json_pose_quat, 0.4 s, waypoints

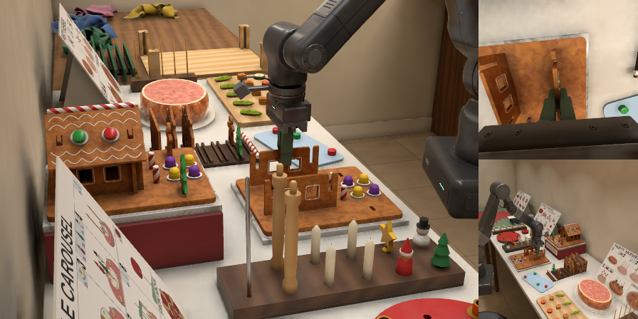R 509 137 85, 0 0 -100, 28 -96 0, 6. Base. Camera 562 1266 580, 3 -91 -40, -100 -3 0
{"arm": {"position": [0.509, 0.137, 0.085], "rotation": [0.000, -0.990, -0.140, -0.001], "gripper": 0.006}, "base": [0.000, 0.000, 0.000]}

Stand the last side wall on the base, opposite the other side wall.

{"arm": {"position": [0.509, 0.137, 0.080], "gripper": 0.007}}
